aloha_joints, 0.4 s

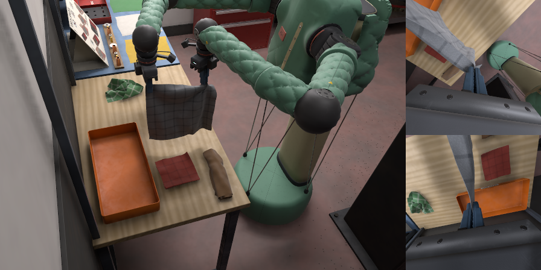R joints 93 12 -81 85 -88 99 -107, 796 148 1182, 0 0 -100, 0 100 0, 2. L joints 111 49 -100 128 105 -87 -162, 584 148 1181, -1 0 -100, -87 -50 1, 2. Torso joints 733. Base. Camera 966 1176 2011, -25 -65 -72, -95 31 5
[1.942, 0.849, -1.740, 2.235, 1.831, -1.512, -2.831, 0.02, 1.622, 0.206, -1.419, 1.480, -1.542, 1.727, -1.863, 0.02, 0.733, 0.000, 0.000, 0.000]

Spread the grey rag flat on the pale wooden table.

[1.918, 0.820, -1.748, 2.239, 1.797, -1.492, -2.807, 0.00, 1.599, 0.239, -1.422, 1.513, -1.557, 1.698, -1.871, 0.00, 0.733, 0.000, 0.000, 0.000]
